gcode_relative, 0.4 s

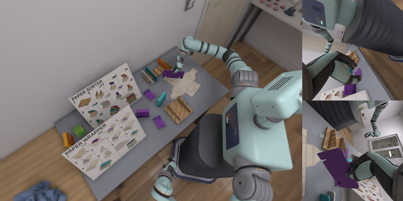R 364 -422 195, 42 12 -90, -12 99 8, 0, tips 13 33 104, 21 45 106, 4 46 105. L 329 183 192, 27 -32 -91, 58 81 -11, 26, tips 13 -20 104, 20 -58 106, 6 -59 105. Base. Camera 400 288 1107, 8 -45 -89, -98 -18 1

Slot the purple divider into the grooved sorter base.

T1 G91 G1 X-17.9 Y66.8 Z7.2 A-0.1 B0.1 C16.7 S0.0
T2 G91 G1 X0.0 Y0.0 Z0.0 A0.0 B0.0 C0.0 S26.2
